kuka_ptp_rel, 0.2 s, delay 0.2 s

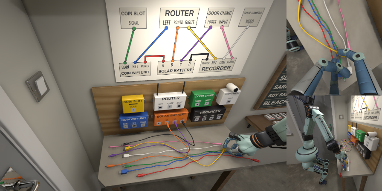R joints 46 32 101 49 50 -26, 412 -296 805, 34 29 -89, 58 -82 -4, 28, tips 0 29 102, 16 9 147, -16 10 146. Torso joints 159. Base. Head -8 34. Camera 69 198 1428, 82 -11 -56, -13 -99 0

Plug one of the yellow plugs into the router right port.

PTP_REL {A1 -0.86, A2 1.07, A3 0.05, A4 0.88, A5 -1.01, A6 -0.99}
GRIP(28.7)
